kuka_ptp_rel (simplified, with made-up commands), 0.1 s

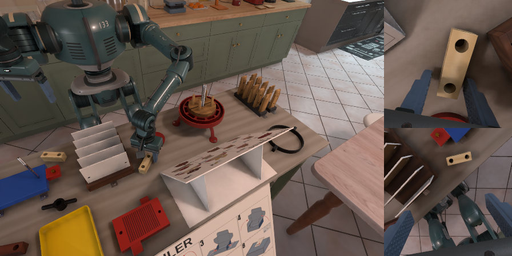R joints 113 61 -86 127 114 -102 99, 326 -226 288, -1 1 -100, -51 -86 0, 98. L joints 85 14 -106 72 91 -72 13, 517 52 24, -1 -1 -100, -71 -70 1, 44. Torso joints 386. Base. Camera 987 -61 677, -58 39 -71, 50 86 6

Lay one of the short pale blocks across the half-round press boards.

L: GRIP(4.3)
